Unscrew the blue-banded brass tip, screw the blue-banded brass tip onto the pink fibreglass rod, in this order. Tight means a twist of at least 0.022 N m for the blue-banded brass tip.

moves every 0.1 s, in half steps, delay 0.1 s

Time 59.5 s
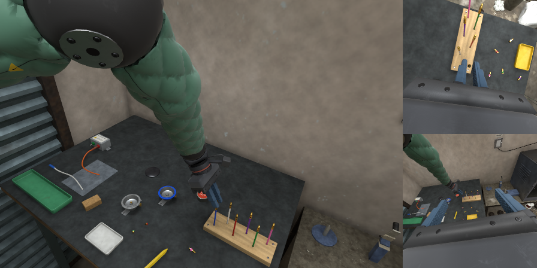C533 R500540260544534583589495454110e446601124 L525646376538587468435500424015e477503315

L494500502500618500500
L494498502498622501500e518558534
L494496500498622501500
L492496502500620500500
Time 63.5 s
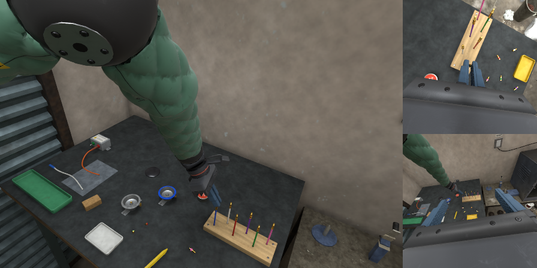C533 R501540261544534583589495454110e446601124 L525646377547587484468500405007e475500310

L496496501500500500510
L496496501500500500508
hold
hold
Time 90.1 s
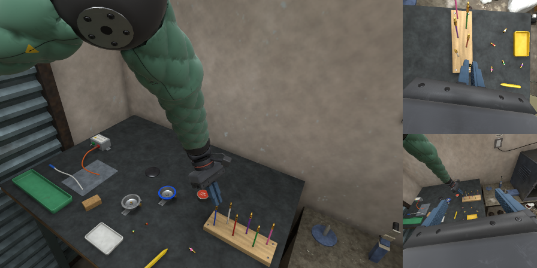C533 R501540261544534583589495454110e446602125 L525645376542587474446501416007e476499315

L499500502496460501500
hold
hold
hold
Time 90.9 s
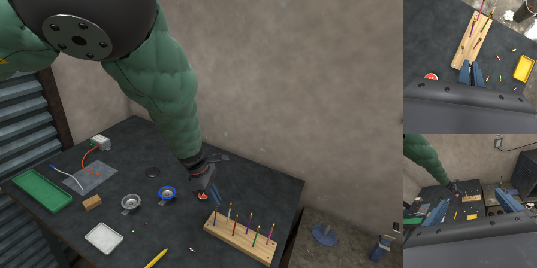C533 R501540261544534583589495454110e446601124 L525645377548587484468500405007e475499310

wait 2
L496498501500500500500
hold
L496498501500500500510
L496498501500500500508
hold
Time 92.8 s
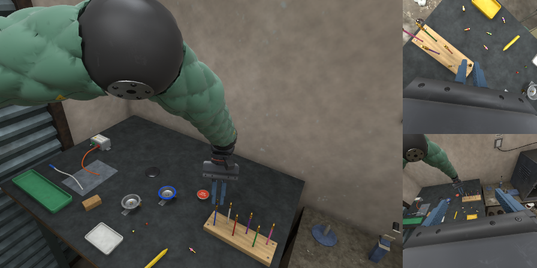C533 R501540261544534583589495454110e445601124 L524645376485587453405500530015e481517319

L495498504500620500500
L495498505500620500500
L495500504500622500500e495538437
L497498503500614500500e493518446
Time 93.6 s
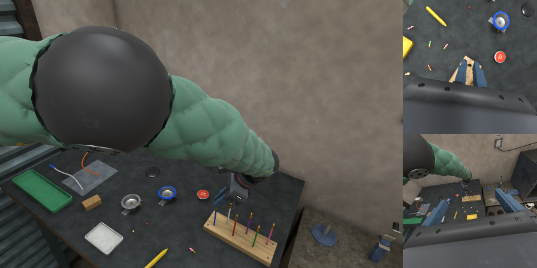C533 R500540260544534583589495455110e446601125 L524645377452586514528501596011e478516302

L499498502500504500500
hold
L498498501500478500500
L498500501499446498500
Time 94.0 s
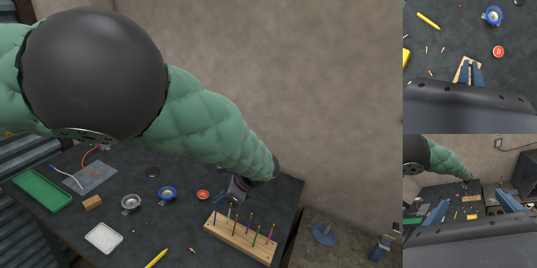C533 R501540261544534583589495454110e446601125 L524645377452586516531500595007e478516303

L496500501499416498500
L498500501502392499500e517520582
L498500499502380501500
L498500499502376499500
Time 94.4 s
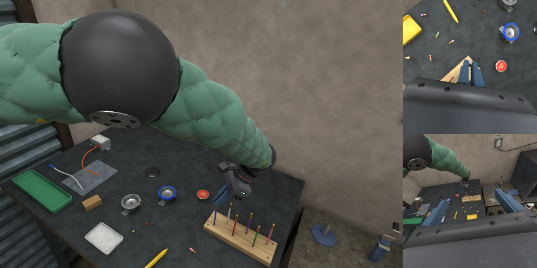C533 R501540261544534583589495454110e446601124 L524645377453587484469501595007e481516318

L499500498502376499500e503490563
L500500500501374502500
L500498500499376502500
L502498499499374502500
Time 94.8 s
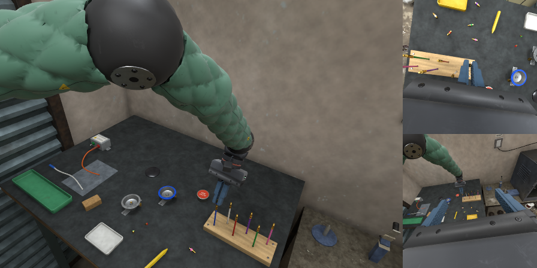C533 R500540261544534583589495454110e445602124 L524645376483587453407501536007e480508328

L502498499499374502500e490462507
L502498501499376502500
L502498501499380502500e492478463
L501498502497388503500e495498431
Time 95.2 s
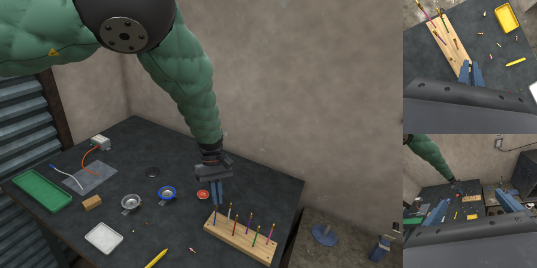C533 R500540261544534583589495455110e445602124 L525645376527586457414502449007e477499325

L501498502497400503500e496510418
L501498502498420501510e496516428
R497496503 L499498502498450501508
L499498502498476501500
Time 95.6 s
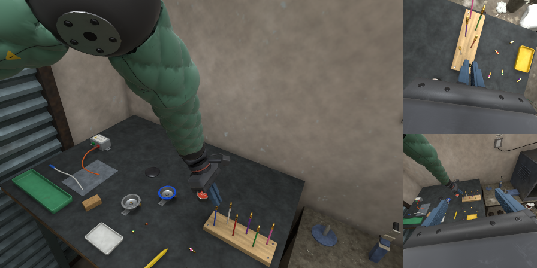C533 R501540260544534583589495455110e446601125 L525645377547587483463502407007e475499311

hold
R495496505 L497498503
L496498501498522501500
L497496497498554501500
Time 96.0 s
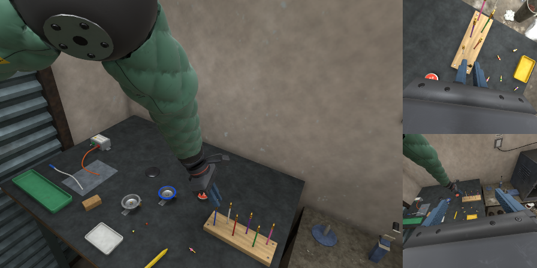C533 R501540261544534583589495454110e446601125 L525646377547587484467500406015e475499311

L498498499500584500500
L496500501500606500500
L494500500500618500500
R497498503 L494498502500622500500
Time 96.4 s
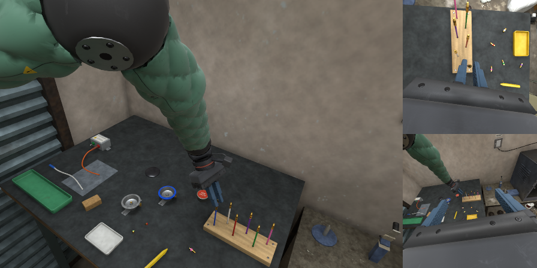C533 R501540261544534583589495454110e446601125 L525645376528587459417500444015e479507319

L494496500500624500500e517562522
L492496500498624501500
L492496500498620501500
L494498502500620500500
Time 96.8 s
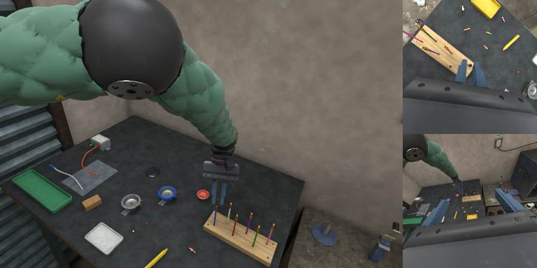C533 R501541261544534583589495455110e445601124 L524645376485586452405500530015e481517319

L494498502500622500500
L495498505500622500500e499544452
L497498505500620500500
L497498505500612500500e492512448
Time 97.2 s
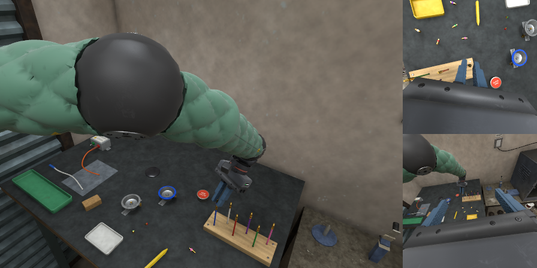C533 R501541261544534583589495455110e446601124 L524645377454587481463500593015e480523308

L497500503500600500500e490488465
L497498505499578498485e493472490
L499498504499550498500e496488495
R497496505 L499498502502522499500
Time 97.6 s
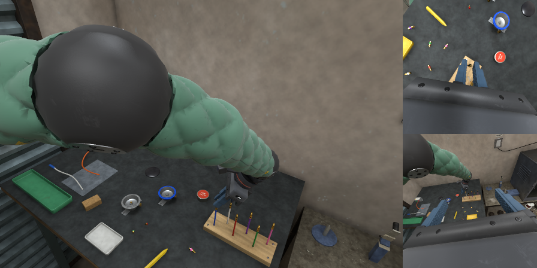C533 R500540261544534583589495455110e446601125 L524645377452587513527501596015e478516302

hold
hold
L498500501499478498500
L498500501499446498500e516518558
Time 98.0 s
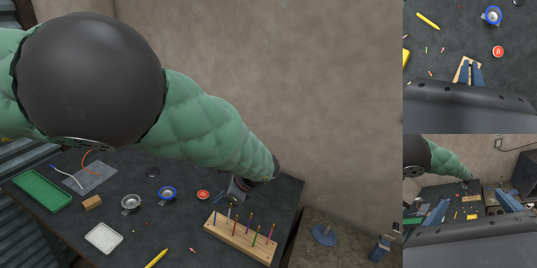C533 R501540261544534583589495454110e446601125 L524645377452586516532500595007e478517302

L496500501499414498500
L498500501500392500500
L498500499500380500500
L498500499502378499500e508500573
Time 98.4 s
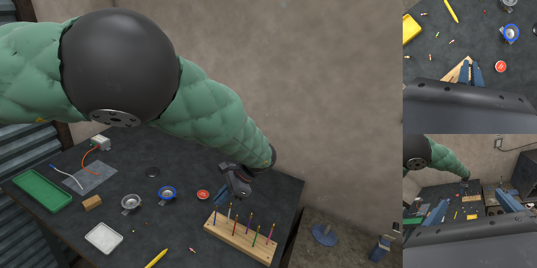C533 R501540261544534583589495454110e446601124 L524645377452586484469501595007e481516317

L499500498502374499500
L500500500501374502500
L502500499499376502500e496478538
L502500499499376502500
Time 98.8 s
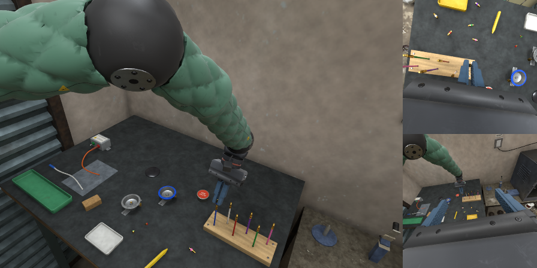C533 R500540261544534583589495455110e445602124 L524645376483587453406501535007e480508327

L502500499499376502500
L502500501499374502500
L502500501499378502500e492478463
L501500502497384503500e494496435
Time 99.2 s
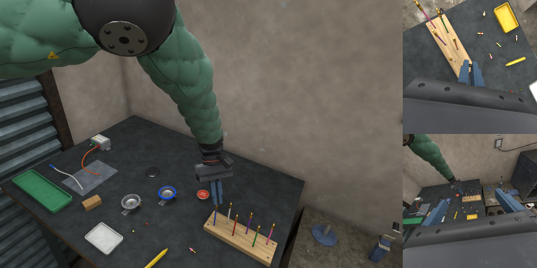C533 R500540261544534583589495455110e445602124 L525645376527586457414502450007e477499324

L501498502497400503500e495508423
L499498502496418501500e495512431
R497496503 L499498502498448501500
L499498502498476501500
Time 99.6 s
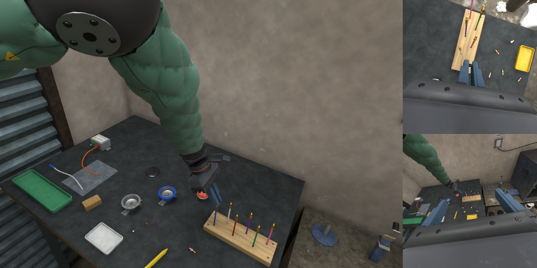C533 R501541261544534583589495455110e446602125 L525645377547587482463501407007e475499311

hold
hold
L499498502500498500510
L499498502500498500508
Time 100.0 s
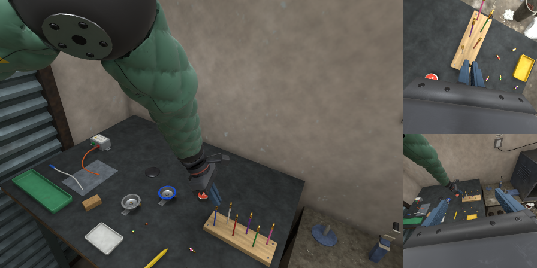C533 R501540261544534583589495454110e446601125 L525645377547587484467500406007e475499310

hold
hold
hold
L496498501499520498500
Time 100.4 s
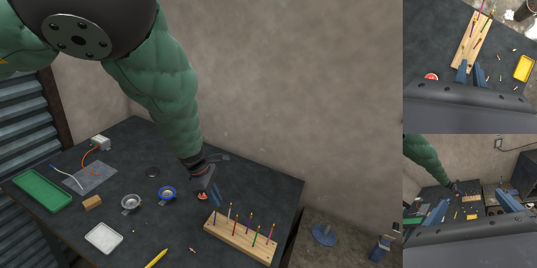C533 R501540261544534583589495454110e446601124 L525645377547587484468500405015e475499310

L496498499499554498500
L496500499500584500500
L496500501500606500500
L496498501500618500500e521556544
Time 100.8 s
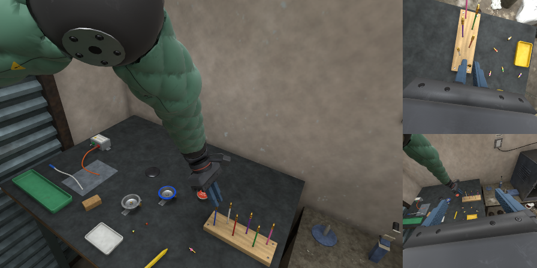C533 R500540261544534583589495454110e446601125 L525645376536587466430501428015e478504317

L494498500500620500500
L494496500500622500500
L494498500501620502500e515568502
L494496500501622502500
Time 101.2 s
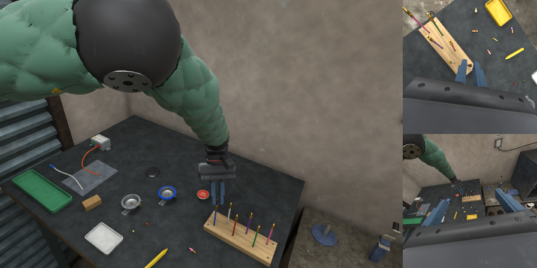C533 R501540261544534583589495454110e445601124 L525645376496587450400501508015e481514320

L492498502500622500500
L493500504500624500500e505556465
L495498505500620500500e500544456
L497496505500620500500
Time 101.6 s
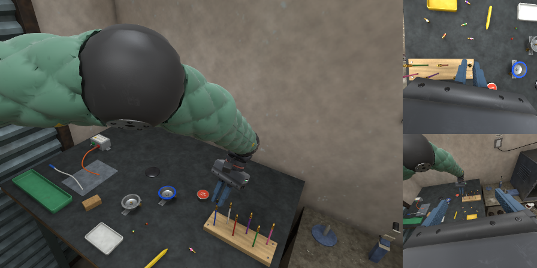C533 R501540261544534583589495454110e446601124 L524645376459587472444500583015e481522311

L497498503500614500500e493518444
L497498503500598500500e490488465
L497498505500580500485e493472491
L499498504500552500500e497480505
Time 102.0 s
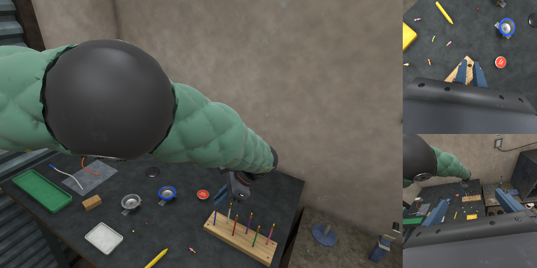C533 R501540260544534583589495455110e446601125 L524645377450586508516500599015e478518302

hold
L499498502499504498500
hold
L498498501499478498500
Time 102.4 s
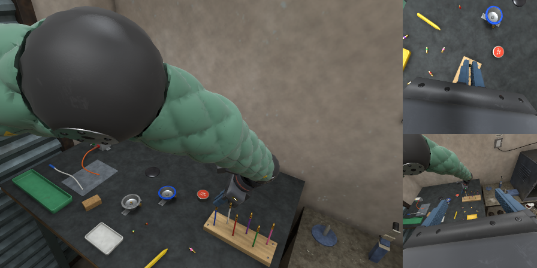C533 R501540261544534583589495454110e446601125 L524645377453587516533500594007e478515302

L498498501502446499500
L498498501500414500500
L498498501502392499500
L498498501502380499500e513510584
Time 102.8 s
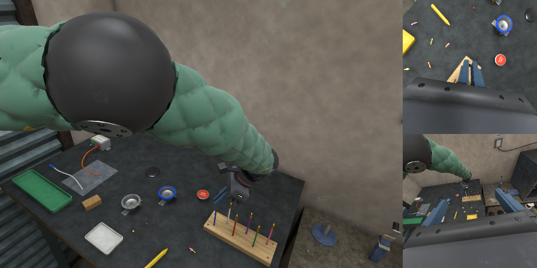C533 R501540261544534583589495455110e446601125 L524645377450586494490501599007e480517313

L500498500502376499500
L500498500502374499500
L502498499502376501500e500482550
L502498499501376502500
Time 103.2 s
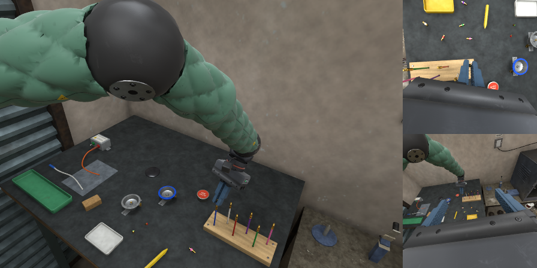C533 R500540261544534583589495454110e445601124 L524645376473587458417501556007e480511325

L502498501499374502500
L502498501499378502500e491466507
L502498501499374502500
L501498502499378502500e491478461
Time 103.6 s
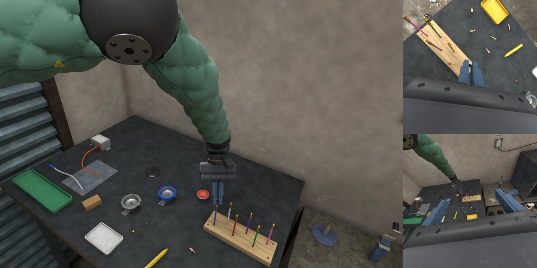C533 R500540261544534583589495455110e445601124 L525645376516587453405501469007e478500327

L501498504499388502500e493498431
L499498504499402502500e495508423
L499498502498422501500e496512433
L497498503498450501500e499516451
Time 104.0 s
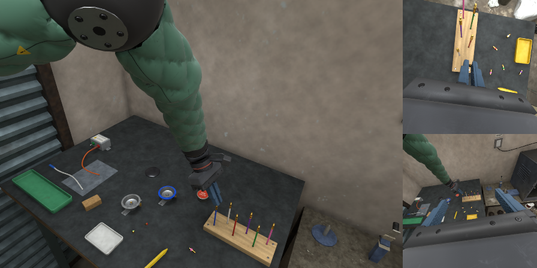C533 R501540260544534583589495455110e446602125 L525645376544587477453500412007e475499313

L497498503500478500500
L497498503500494500500
R495496504
hold
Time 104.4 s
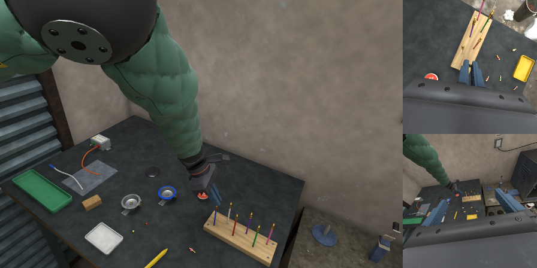C533 R501540261544534583589495454110e446601125 L525645377547587484468500405007e475499309

hold
L498494501
L498492501
hold
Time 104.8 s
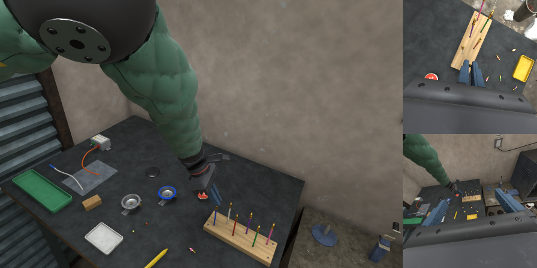C533 R501540261544534583589495454110e446601125 L525645376547587484468500405007e475499309

hold
L497496503
L497488503
L498476501
L508464498
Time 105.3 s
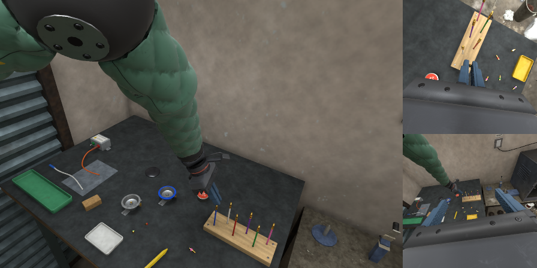C533 R501540261544534583589495455110e446601125 L525643377547587484468500405007e474497309

L519460493500502500500
L539472485500504500500e498496501
L561486479500506500500e504510501
L568498477500506500500e508522498
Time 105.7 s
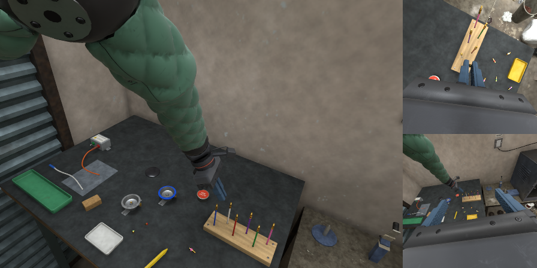C533 R500540261544534583589495454110e446601125 L532637374547587483466500406007e473494307

L570500474499508498500e509528495
L568498475499508498500e510530499
L570496474499506498500e512534499
L568496475500506500500
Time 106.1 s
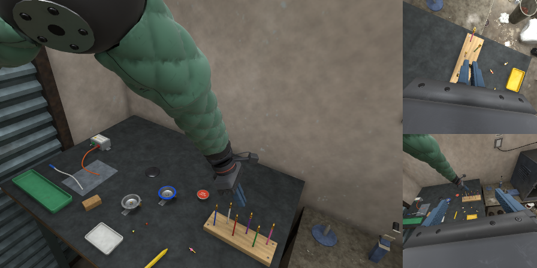C533 R501540261544534583589495455110e446601125 L547637368546587481461500408007e474497306

L567496473500506500500
L570496474499506498500
L566500477499506498500
L548512485500506500500
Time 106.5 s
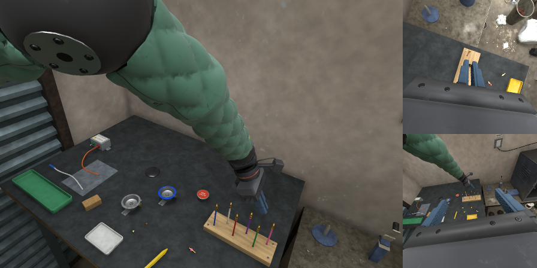C533 R501540261544534583589495454110e446601125 L562637362545587478457500410007e475503305

L530520489
L513522496
L502516499
L496506501
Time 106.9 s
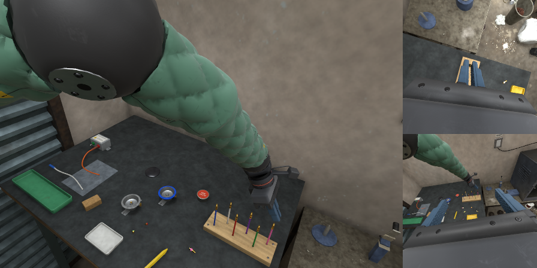C533 R501540261544534583589495454110e446601125 L568641360544587478455500411007e477507306

L496500501
hold
hold
hold
L496502501
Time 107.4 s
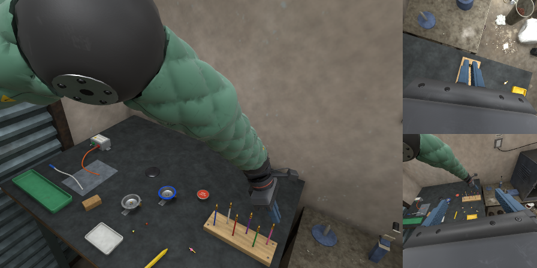C533 R501540261544534583589495454110e446601125 L568642360545587478455500411007e477508306

L496506501
L496508501
L496508501
L496506501
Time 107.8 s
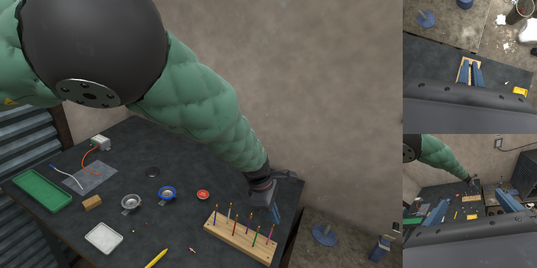C533 R501540261544534583589495455110e446601125 L568644360545587478455500411007e477509307

L498504501
L498502501
L496502501
hold
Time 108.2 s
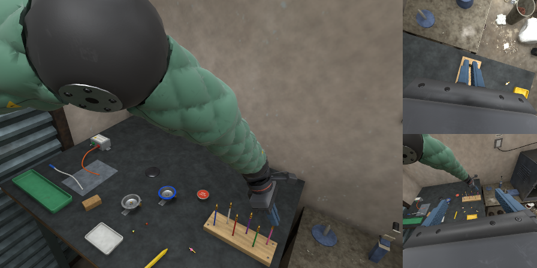C533 R501540261544534583589495454110e446601125 L568645360545587478455500411007e478510307

L496502501
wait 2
L498502501500534500500e513526538
L498502499500570500500
L496502501498596501500e523574552
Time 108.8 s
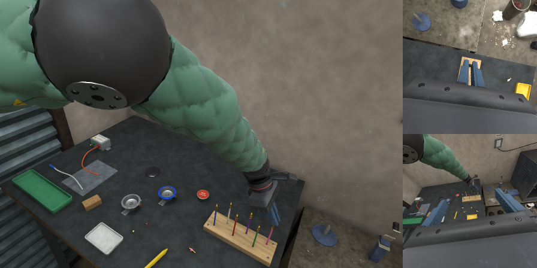C533 R501540261544534583589495455110e446602125 L568645360538587467435500424007e479511313

L496502501499610498500
L496502501501620498500e522614540
L496502501503624495500e519622536
L496502499503626495500
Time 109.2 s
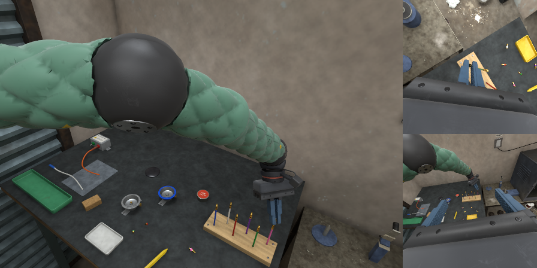C533 R501540261544534583589495454110e446601124 L567645360500586450400499498007e483529319

L496502501501622496500
R495496504 L494502502499622496500
L495502504499620496500
L495500504499620498500
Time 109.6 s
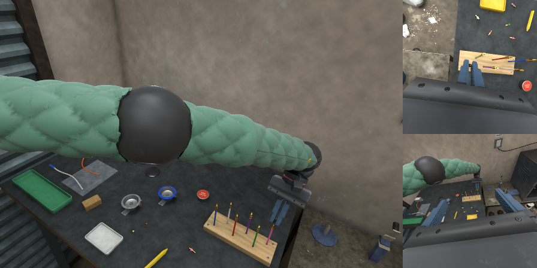C533 R500540261544534583589495454110e446601124 L566645360461586468436499577007e484544324

L497500503499620498500
L497500503499618498500
L497500503498612499500e495530460
L499500502498592499500
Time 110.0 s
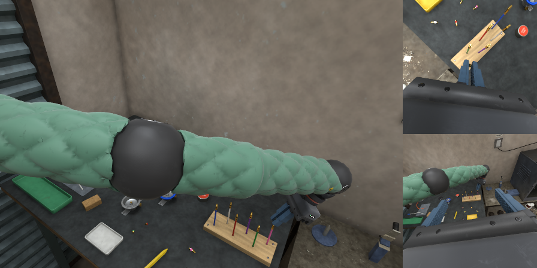C533 R500540261544534583589495455110e446601125 L566645361450586508514499599007e482550313

L499500502496568499500
L499500502498540501500
hold
hold
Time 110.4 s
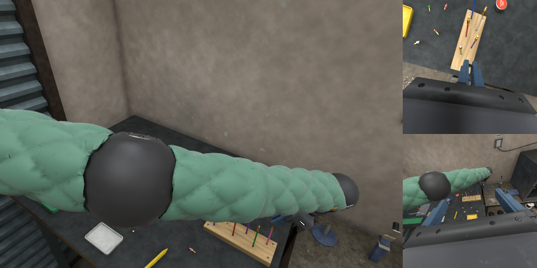C533 R500540261544534583589495455110e446601125 L566645361455586523545500589007e481549305

L497500503498500499500
hold
L498500501
L498498501
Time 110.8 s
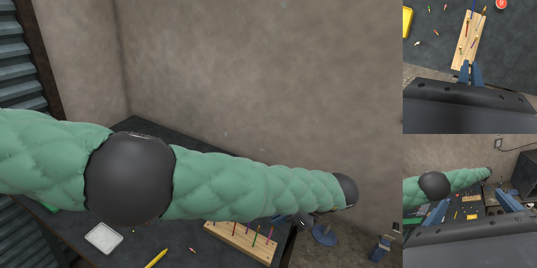C533 R500540261544534583589495454110e446601125 L566645361455586523545500589007e481548305

L498496501
L498494501
hold
hold
hold
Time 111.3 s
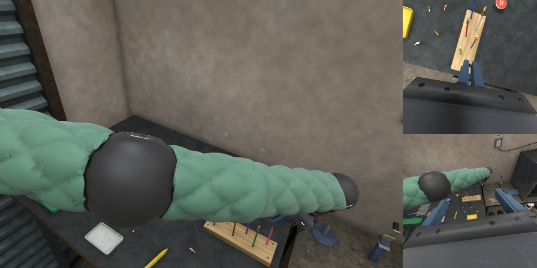C533 R501540261544534583589495455110e446601125 L566645361455586523545500589007e481548304

L498494501499500498510
L498494501499500498508
hold
hold
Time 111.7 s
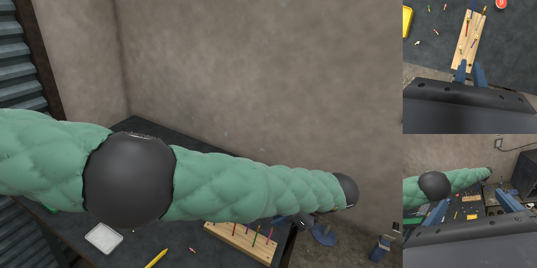C533 R501540261544534583589495454110e446601125 L567645360456587523545500589015e481548304

L497498503500482500500
L494498502500450500500
L494500502498420501500
L494498502498394501500
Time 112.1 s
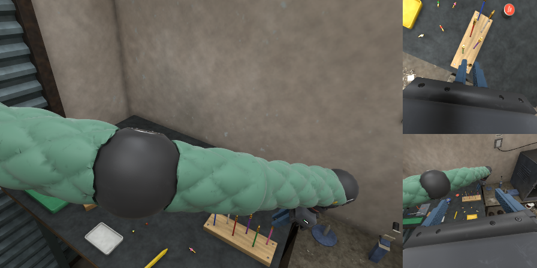C533 R501540261544534583589495455110e446601125 L567645360451587507515500599015e482549313

L496498499498384501500
L496496499500378500500e506492581
L497496497500374500500
L501494496498376499500
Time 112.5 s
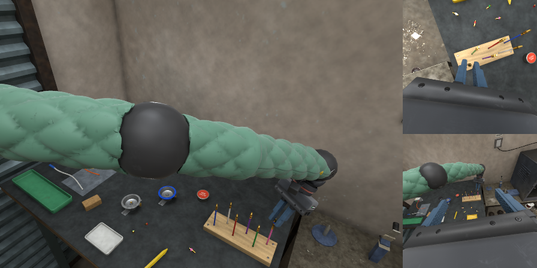C533 R501540261544534583589495454110e445601124 L567645360462587468434499575015e484543324

L499498498498378499500
L500498500500380500500
L502498499500378500500
L502498501500378500500
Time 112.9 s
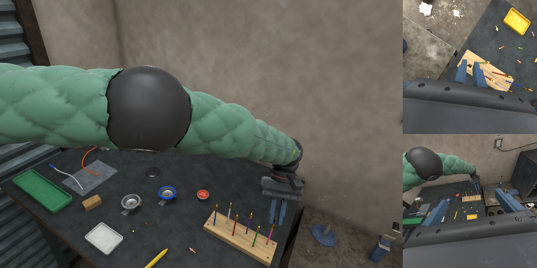C533 R500540261544534583589495455110e445601124 L567645359502587450400500496015e483529317

L499498504500380500500e488456451
L499496502500386500500
L499496502500402500500
L497498505500420500500e490482465
